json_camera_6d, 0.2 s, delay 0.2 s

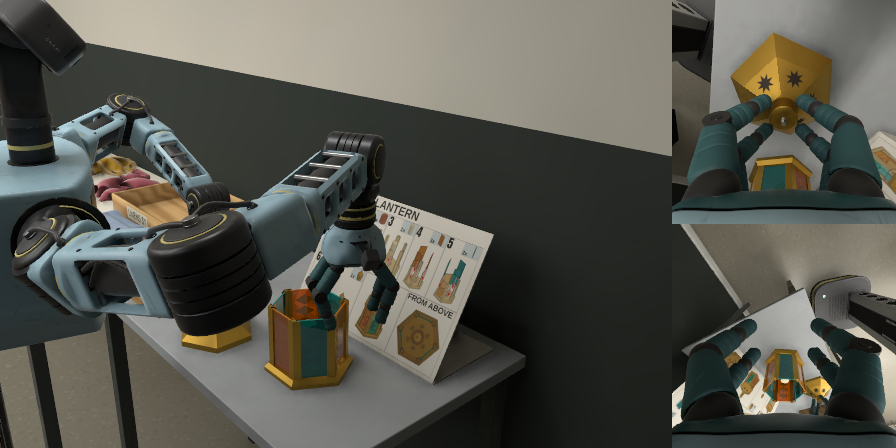R 23 123 903, 0 94 35, -97 9 -24, 55, tips 18 -36 131, 19 36 131, -19 36 131, -19 -36 131. L -253 161 1347, 0 94 35, 48 -30 82, 25, tips 19 20 131, 19 -21 131, -19 -20 132, -19 21 131. Base. Camera 704, 1 -94 -35
{"right": {"position": [0.023, 0.123, 0.903], "rotation": [0.254, 0.342, -0.905, -0.967, 0.087, -0.239], "gripper": 0.055, "thumb": [0.018, -0.036, 0.131], "index": [0.019, 0.036, 0.131], "middle": [-0.019, 0.036, 0.131], "ring": [-0.019, -0.036, 0.131]}, "left": {"position": [-0.253, 0.161, 1.347], "rotation": [-0.875, -0.172, 0.453, 0.485, -0.303, 0.820], "gripper": 0.025, "thumb": [0.019, 0.020, 0.131], "index": [0.019, -0.021, 0.131], "middle": [-0.019, -0.020, 0.132], "ring": [-0.019, 0.021, 0.131]}, "base": [0.000, 0.000, 0.000]}

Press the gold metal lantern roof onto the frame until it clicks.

{"right": {"position": [0.023, 0.123, 0.903], "rotation": [0.254, 0.341, -0.905, -0.967, 0.087, -0.239], "gripper": 0.056, "thumb": [0.018, -0.036, 0.131], "index": [0.019, 0.037, 0.131], "middle": [-0.019, 0.036, 0.131], "ring": [-0.019, -0.036, 0.131]}, "left": {"position": [-0.253, 0.167, 1.348], "rotation": [-0.875, -0.170, 0.454, 0.485, -0.304, 0.820], "gripper": 0.025, "thumb": [0.019, 0.021, 0.131], "index": [0.019, -0.021, 0.132], "middle": [-0.019, -0.021, 0.132], "ring": [-0.019, 0.021, 0.131]}, "base": [0.000, 0.000, 0.000]}
